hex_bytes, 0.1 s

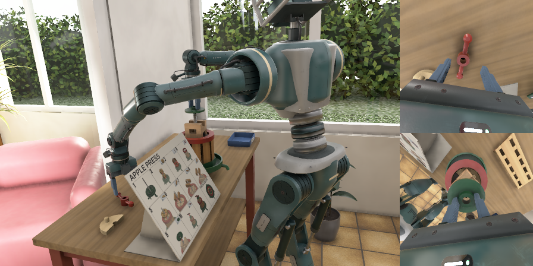R -44 313 1391, 0 100 0, -64 0 77, 36. L -336 582 1168, 0 100 0, 78 0 62, 70. Base. Camera 648, -2 30 95, 100 6 0

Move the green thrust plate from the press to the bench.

77A81F76A800800800FF58048BF71A7F28248C02F1800800800
